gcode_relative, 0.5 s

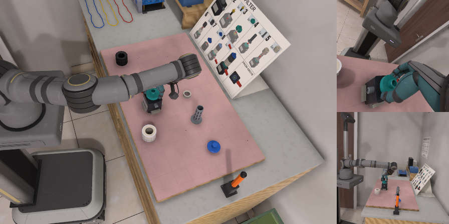R 503 39 96, 0 1 -100, -85 52 0, 41, tips 13 12 105, 18 65 105, 3 66 106. Camera 420 -524 856, 14 53 -84, 99 -13 9

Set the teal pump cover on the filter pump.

G91 G1 X-0.6 Y0.6 Z-1.5 A0.0 B0.0 C-9.0 S26.1
